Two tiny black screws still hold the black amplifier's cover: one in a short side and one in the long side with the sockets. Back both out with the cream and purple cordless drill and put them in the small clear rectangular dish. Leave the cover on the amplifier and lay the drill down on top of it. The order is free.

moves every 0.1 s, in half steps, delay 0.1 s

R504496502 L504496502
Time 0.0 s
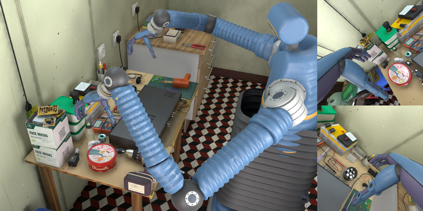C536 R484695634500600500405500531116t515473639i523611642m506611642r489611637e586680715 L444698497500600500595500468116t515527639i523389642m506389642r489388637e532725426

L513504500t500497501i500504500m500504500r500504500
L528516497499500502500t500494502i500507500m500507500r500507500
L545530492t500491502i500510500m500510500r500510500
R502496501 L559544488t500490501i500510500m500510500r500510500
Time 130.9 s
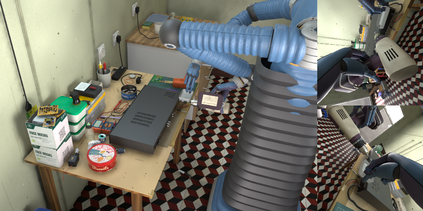C536 R550742622476594476468469411001t514532644i524548642m506548643r491536558e657665731 L579730563474583451595512470035t511484646i523430642m506438642r491431638e519625544

R417466521501498498500e447498486 L475442493511498501500e484440459
R415470522502498501500e445500486 L462452496512500499500e481436445
R417470523502498501500 L448462498514500498500e480430433
R415466522502498501500 L439466503516498499500e482432425
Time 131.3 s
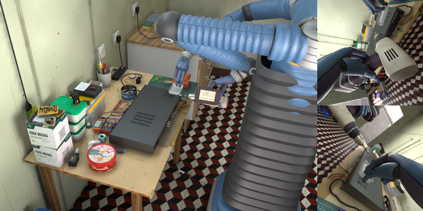C536 R534735627478594476469470410001t514532644i524548642m506548643r491536558e648665729 L574722562476586455595512471035t511484646i523430642m506438642r491431638e515614535

R417468523502498501500 L437468504516498499500e484436420
R415470522502498501500 L437470504516500499500e487440419
R414474520 L435470503516500499500e490444416
R412478519 L435470503516498499500e493448415
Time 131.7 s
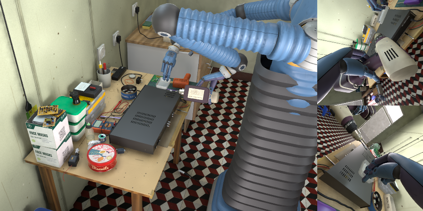C536 R516730633478595476471470409001t514532644i524548642m506548643r491536558e636665726 L561717563479591463596511473035t511484646i523430642m506438642r491431638e512602519

R412482519 L435472503516498499500e497456415
R413482517 L437472504516500499500e499460416
R413482517t501507500i499497499m500495497 L437470502518500499500e502472410
R413480517 L436468501518498499500e500502390
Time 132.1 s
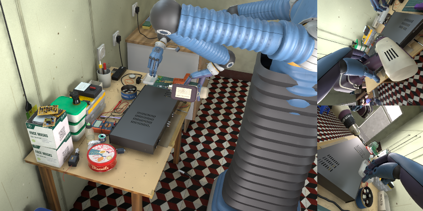C536 R497726637478595476471470409001t514532644i524548642m506548643r491536558e624666720 L547714565483594471596510475035t511484646i523430642m506438642r491431638e511593502

R411482516 L436470501516498499500e501520384
R412482514 L434470500516500499500e506534382
R411482516 L435470503518500499500i498518494r500506498e509524394
R412484514 L437472502516498499500
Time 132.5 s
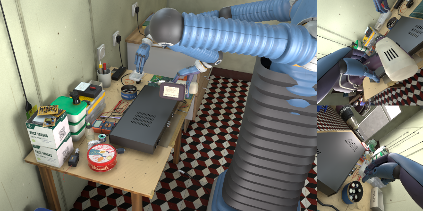C536 R479723641478595476471470409001t515532644i524548643m507548642r491536558e610665711 L534710566486597480597509476035t510484646i523430642m506438642r491431638e511595480

R412484510 L439472503516498499500
R417486503 L443472504515500500500
R422490497502500501500e419488427 L448474502515500500500e514494456
R426492494e421484424 L455474501513500500500
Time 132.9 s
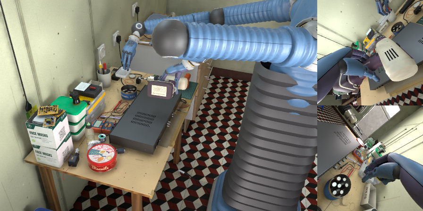C536 R460721644479595476471470409001t515532644i524548643m507548642r491536558e595665700 L521707567490599489597508478035t510483646i522429642m506438642r491431637e514596465

R430492494e422484420 L460476501511500501500
R439494494e431486420 L463476503511500501500
R443492495e433482416 L468478503510498502500
R451494497e438480416 L473480501508498502500
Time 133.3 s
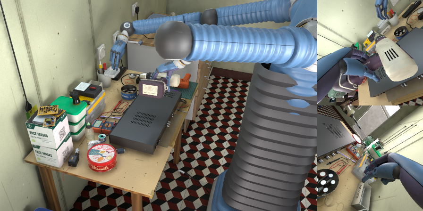C536 R445721643479595476471471409001t515532644i524548643m507548642r491536558e581661686 L511704568492600496597507478035t510483646i522429642m506438642r491431637e516594458

R458494496e439480417 L478482501508500502500
R464494497e442478416 L486482502
R470494497 L495484502
R480492500
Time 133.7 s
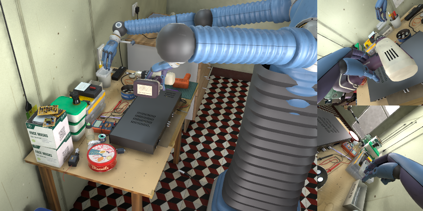C536 R435721643479595476471471409001t515532644i524548643m507548642r491536558e570657672 L506703568493600500598506479035t510483646i522429642m506438642r491431637e517594455

R496494500
hold
hold
hold
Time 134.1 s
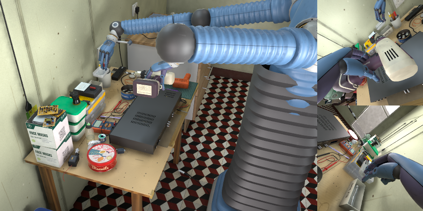C536 R431720643478595477471471409001t515532644i524548643m507548642r491536558e566655666 L506703569493600500598506479035t510483646i522429642m506438642r491431637e517594455

hold
R507492499 L504488502
R509492500
R511492501 L505488504
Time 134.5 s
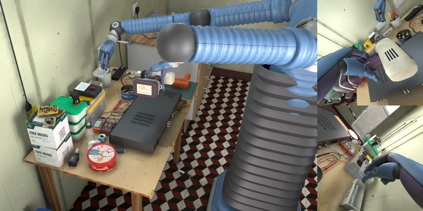C536 R431720642478595477471471409001t515532644i524548643m507548642r491536558e566655666 L506703569493600500598506479035t510483646i522429642m506438642r491431637e517594455

hold
hold
hold
hold
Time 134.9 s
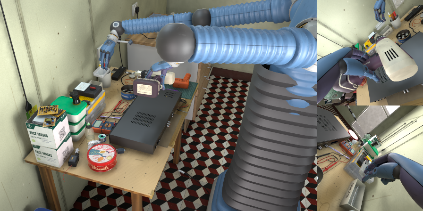C536 R432720643478595477471471409001t515532644i524548643m507548642r491536558e567655668 L506703569493600500598506479035t510483646i522429642m506438642r491431637e517594455

R506498501 L502492501e500528491
R506508501i499496498m499496498e486522463 L504500502e501582470
R506522501e486546458 L504516500e504626458
R506540496e487558457 L503532499e508646460
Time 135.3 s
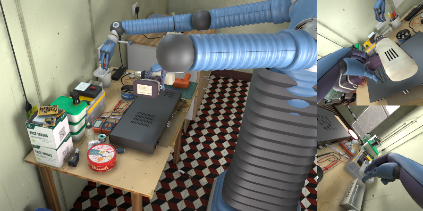C536 R432722643478595477471471409001t515532644i524548642m506548642r491536558e567657667 L506704569493600500598506479035t510483646i522429642m506438642r491431637e517601452

R505546498e485554460 L503540499e509646467
R504540500500500500500e485544466 L502532501e509624476
R506534501e488542474 L504526502e508606482
R507534503e488544479 L505526503e509598486
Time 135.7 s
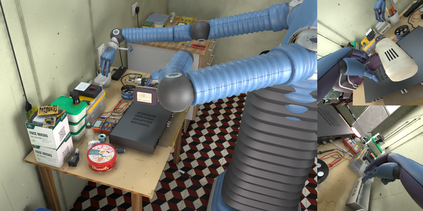C536 R432732642479595476471471409001t515532644i524548642m506548642r491536558e567670662 L506714569494600499598506479035t510483646i522429642m506438642r491431637e518629445

R508536502e488546479 L505530503e508600488
R504532500e487542481 L504528502e507592490
R504536500e487544481 L502532501e509598491
R504538500e489546482 L502532501e510600492
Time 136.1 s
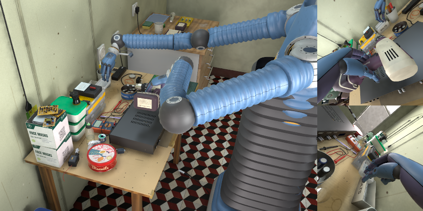C536 R432741643479595476471471409001t515532644i524548642m506548642r491536558e567682661 L506723569493600500598506479035t510483646i522429642m506438642r491431637e520649443

R504538500e489546482 L502532501e510598493
R504538500e488546483 L502530501e511598496
R506538501e490548484 L504530502e511600496
R504534500e490548484 L504530502e512602497
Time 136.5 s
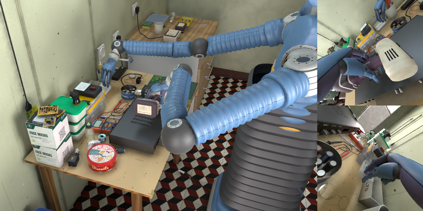C536 R432750642479595476471471409001t515532644i524548642m506548642r491536558e567695660 L506732569494600499598506479035t510483646i522429642m506438642r491431637e522669441

R504530500e490548484 L504528502e516610499
R504526500e489548486 L504522500e517612501
R504514502e491542487 L504510502e518606504
R504500502e489518486 L502494501e519582507
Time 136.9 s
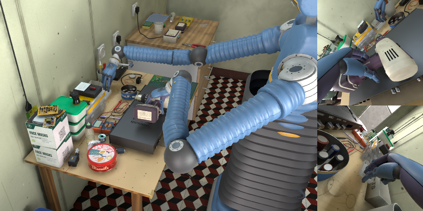C536 R432758642479595476471471409001t515532644i524548642m506548642r491536558e568708660 L506740569494600499598506479035t510483646i522429642m506438642r491431637e525691440

Re489494486 Le514544504
hold
hold
R504502500
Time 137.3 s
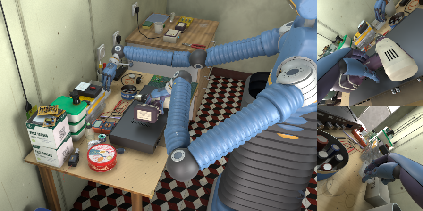C536 R432757643478595477471471409001t515532644i524548642m506548642r491536558e567712659 L506739569493600500598506479035t510483646i522429642m506438642r491431637e528702441

hold
R502502501 L502494501
R503508499 L502500501
R503514499 L502508501
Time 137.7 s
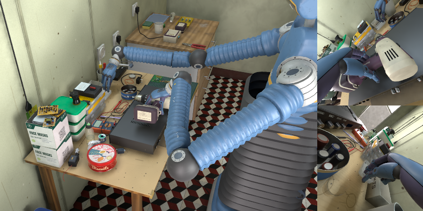C536 R432758643479595477471471409001t515532644i524548642m506548642r491536558e567711659 L506740569493600500598506479035t510483646i522429642m506438642r491431637e528702441

R503516499 L502512501
R502516501 L502512501
R504514502 L502508501
R504510502 L502504501
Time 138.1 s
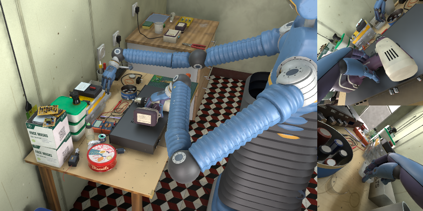C536 R432762642479595476471471409001t515532644i524548642m506548642r491536558e566711657 L506745569493600500598506479035t510483646i522429642m506438642r491431637e529704440

R504506500 L502502501
R504504500499500502500 L502500501
Lt503472499i499517494m499510495
R504498502t500503500i500498499m500498499 L502502501498500499500t501486501i500509498m500505498r500504499
